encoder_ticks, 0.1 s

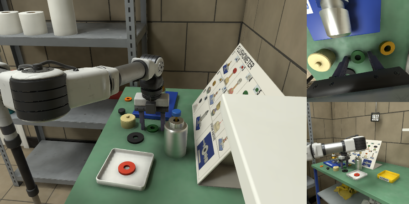R joints 39 97 -97 108 -86 81 -21, 705 124 13, 1 0 -100, 100 0 1, 58. Torso joints 567. Base. Camera 786 -557 477, -10 88 -47, 99 11 -1
2487,3155,943,3280,1073,2965,1807,58,567,0,0,2048

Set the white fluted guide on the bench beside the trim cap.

2489,3162,953,3280,1082,2972,1806,58,567,0,0,2048
